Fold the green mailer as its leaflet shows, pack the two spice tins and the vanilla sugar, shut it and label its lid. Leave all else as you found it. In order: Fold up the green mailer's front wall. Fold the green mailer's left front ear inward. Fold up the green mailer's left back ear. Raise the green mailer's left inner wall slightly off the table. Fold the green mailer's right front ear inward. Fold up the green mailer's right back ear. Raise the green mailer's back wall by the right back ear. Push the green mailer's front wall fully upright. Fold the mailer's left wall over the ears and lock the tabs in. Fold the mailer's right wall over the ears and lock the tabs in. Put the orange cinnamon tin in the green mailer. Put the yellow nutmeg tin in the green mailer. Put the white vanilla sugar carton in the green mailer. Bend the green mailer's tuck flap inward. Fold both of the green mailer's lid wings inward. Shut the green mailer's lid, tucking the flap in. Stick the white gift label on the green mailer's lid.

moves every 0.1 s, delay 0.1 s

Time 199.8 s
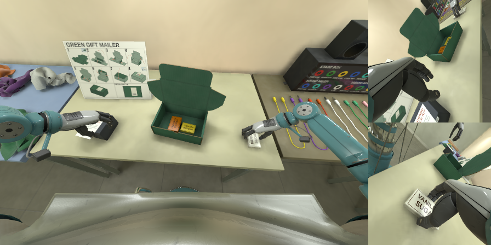C557 R585637317500600500401500511056t515509624i521580626m504580625e621579249 L422603308500599513430509429037t515479624i521427625m504427625e370562223 E500557

Ri500495499m500497499
Rm500496499
hold
Rt501508500
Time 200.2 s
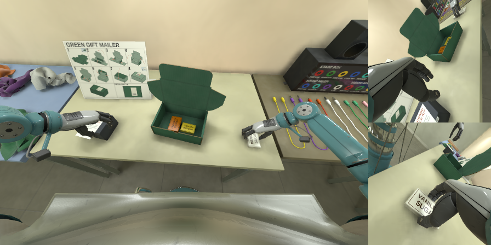C557 R585637317500600500401500511054t515511624i521580625m504580625e621579249 L422603308500599513430509429037t515479624i521427625m504427625e370562223 E500557

Ri500495500
R500489500
R500470500
R500455500
R500451500
